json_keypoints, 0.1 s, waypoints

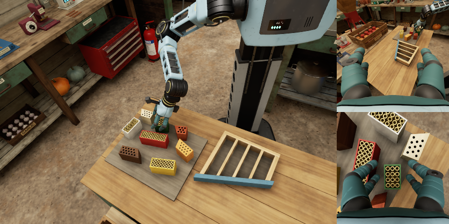R 255 -510 80, -1 -47 -88, -100 2 0, 62, tips 19 -39 131, 19 39 131, -19 39 131, -19 -39 131. L 516 132 341, 8 -93 -36, -99 -4 -12, 112, tips 19 66 131, 19 -66 131, -19 -66 131, -19 66 131. Base. Camera 830 -352 824, -64 -11 -76, -3 99 -13
{"right": {"points": [256.6, -454.4, 186.5, 296.3, -511.4, 80.4, 214.6, -509.5, 80.3], "thumb": [18.6, -39.0, 131.1], "index": [18.6, 38.9, 131.2], "middle": [-18.6, 38.9, 131.2], "ring": [-18.6, -38.9, 131.2]}, "left": {"points": [506.9, 243.2, 383.6, 450.9, 129.0, 333.0, 581.6, 134.0, 348.4], "thumb": [18.6, 66.1, 131.0], "index": [18.6, -66.2, 131.0], "middle": [-18.6, -66.2, 131.0], "ring": [-18.6, 66.2, 131.0]}, "base": [0.0, 0.0, 0.000]}

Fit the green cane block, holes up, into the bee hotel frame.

{"right": {"points": [256.0, -454.6, 186.0, 296.3, -511.3, 80.1, 215.2, -510.2, 79.8], "thumb": [18.6, -38.5, 131.2], "index": [18.6, 38.8, 131.4], "middle": [-18.6, 38.8, 131.4], "ring": [-18.6, -38.8, 131.4]}, "left": {"points": [506.9, 243.3, 383.6, 450.9, 129.1, 333.0, 581.6, 134.1, 348.4]}, "base": [0.2, -0.6, 0.001]}
